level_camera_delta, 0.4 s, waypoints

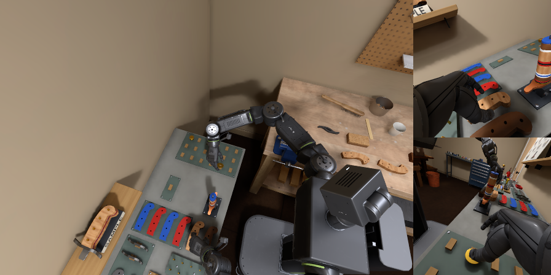R 61 1071 477, 38 91 -19, -39 -4 -92, 30, tips 12 10 104, 13 69 105, 5 36 62, -8 34 55, -18 33 50. L -35 1039 127, 10 92 39, 93 5 -37, 24, tips 13 -14 104, 13 -64 106, 6 -36 62, -8 -34 55, -18 -33 50. Base. Camera 1122, -1 86 51, 100 1 0

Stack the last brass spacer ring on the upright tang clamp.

R504513522500484500499t500500500i500500500m500500500r500500500l500500499 L500500500t500500500i500500500m500500500r500500499l500500500 B500500500
